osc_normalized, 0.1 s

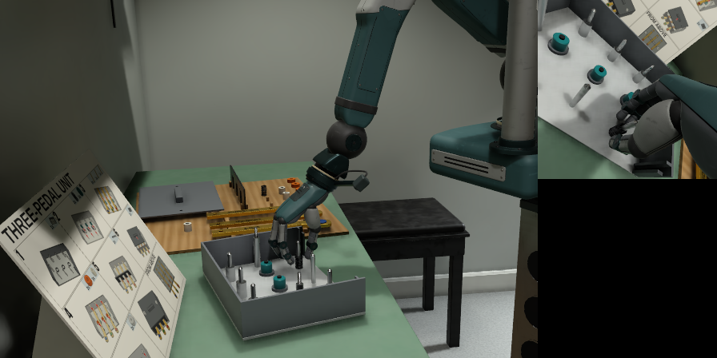R 164 484 816, -1 -4 -100, 24 97 -4, 22, tips 15 28 125, 24 66 126, 7 65 125. Base. Camera -758 1020 1261, 86 -44 -27, -47 -88 -4

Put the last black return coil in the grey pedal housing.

[0.000, 0.000, 0.000, 0.000, 0.000, 0.000, 0.53, -0.001, 0.009, 0.002, 0.000, -0.006, 0.000, 0.000, 0.000, 0.000, 0.000, 0.000, 0.000]
